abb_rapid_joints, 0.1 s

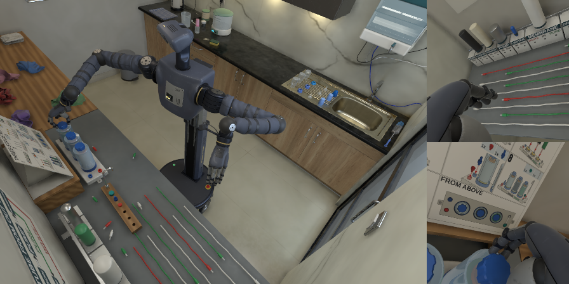R joints 68 77 -77 103 48 -68 73, 538 -472 1062, 1 1 -100, 80 -60 1, 43, tips 8 18 124, 27 74 126, 6 77 126, -10 43 56, -22 41 51. L joints 106 107 -85 137 74 -83 49, 360 429 1211, 0 0 -100, -94 -34 0, 96, tips 15 12 123, 21 -106 124, 4 -106 125, -13 -107 122, -28 -104 102. Torso joints 828. Base. Camera 915 702 2079, -60 -31 -74, -56 82 11
T_ROB_R: MoveAbsJ [67.8,76.8,-76.8,103.5,47.6,-68.0,73.2], vmax, fine, tool0;
T_ROB_R: g_MoveTo 42.9;
T_ROB_R: Set_thumb [7.5,17.9,123.6];
T_ROB_R: Set_index [27.3,74.2,125.6];
T_ROB_R: Set_middle [5.8,77.4,126.0];
T_ROB_R: Set_ring [-9.8,43.4,55.6];
T_ROB_R: Set_little [-21.9,41.4,50.8];
T_ROB_L: MoveAbsJ [106.2,107.0,-84.6,137.0,74.1,-83.3,48.9], vmax, fine, tool0;
T_ROB_L: g_MoveTo 96.0;
T_ROB_L: Set_thumb [15.1,12.0,123.1];
T_ROB_L: Set_index [21.1,-105.7,124.2];
T_ROB_L: Set_middle [4.0,-106.2,125.3];
T_ROB_L: Set_ring [-12.5,-106.9,121.6];
T_ROB_L: Set_little [-28.1,-104.4,102.2];
Set_torso [827.6];
Set_base [0.0,0.0,0.0];

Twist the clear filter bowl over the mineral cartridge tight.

T_ROB_R: MoveAbsJ [69.4,76.8,-75.4,104.1,49.1,-70.9,71.9], vmax, fine, tool0;
T_ROB_R: g_MoveTo 52.3;
T_ROB_R: Set_thumb [10.0,12.4,123.6];
T_ROB_R: Set_index [25.7,80.7,125.1];
T_ROB_R: Set_middle [5.8,82.0,125.6];
T_ROB_R: Set_ring [-9.8,41.9,58.1];
T_ROB_R: Set_little [-21.9,41.4,52.8];
T_ROB_L: MoveAbsJ [106.2,107.0,-84.6,137.0,74.1,-83.3,48.8], vmax, fine, tool0;
